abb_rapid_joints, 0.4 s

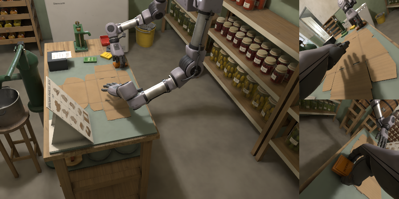R joints -5 21 74 -121 82 67, 307 -238 827, 0 0 -100, -14 99 0, 51, tips 15 13 125, 23 79 126, 5 79 125, -11 40 60, -27 37 55. L joints 2 7 65 -120 67 80, 397 110 830, 5 -19 -98, -26 95 -19, 29, tips 55 -104 74, 30 -143 97, 5 -153 102, -20 -144 97, -44 -119 89. Torso joints 620. Base. Camera 589 1114 1726, -26 -71 -66, -95 30 6
T_ROB_R: MoveAbsJ [-5.2,21.2,73.9,-121.3,82.1,66.6], vmax, fine, tool0;
T_ROB_R: g_MoveTo 51.4;
T_ROB_R: Set_thumb [15.0,12.7,124.6];
T_ROB_R: Set_index [23.4,79.3,125.7];
T_ROB_R: Set_middle [5.0,78.9,125.3];
T_ROB_R: Set_ring [-11.4,40.0,59.8];
T_ROB_R: Set_little [-27.1,37.3,55.0];
T_ROB_L: MoveAbsJ [1.8,7.3,65.4,-119.6,66.5,80.0], vmax, fine, tool0;
T_ROB_L: g_MoveTo 29.3;
T_ROB_L: Set_thumb [55.4,-103.9,74.4];
T_ROB_L: Set_index [30.3,-143.2,97.0];
T_ROB_L: Set_middle [5.0,-153.3,102.3];
T_ROB_L: Set_ring [-20.1,-144.2,97.2];
T_ROB_L: Set_little [-43.7,-119.5,88.8];
Set_torso [620.1];
Set_base [0.0,0.0,0.0];

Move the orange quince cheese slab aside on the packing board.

T_ROB_R: MoveAbsJ [-5.4,22.3,77.5,-120.5,83.9,69.3], vmax, fine, tool0;
T_ROB_R: g_MoveTo 36.7;
T_ROB_R: Set_thumb [16.0,26.4,123.4];
T_ROB_R: Set_index [22.5,73.4,124.9];
T_ROB_R: Set_middle [5.0,72.2,124.0];
T_ROB_R: Set_ring [-11.4,41.0,57.3];
T_ROB_R: Set_little [-27.3,39.1,51.0];
T_ROB_L: MoveAbsJ [1.9,7.2,65.3,-119.6,66.5,80.0], vmax, fine, tool0;
T_ROB_L: g_MoveTo 29.4;
T_ROB_L: Set_thumb [56.1,-104.1,74.4];
T_ROB_L: Set_index [30.1,-142.9,97.1];
T_ROB_L: Set_middle [5.0,-153.0,102.3];
T_ROB_L: Set_ring [-19.8,-144.2,97.9];
T_ROB_L: Set_little [-44.0,-121.8,85.7];
Set_base [0.0,-0.2,0.0];
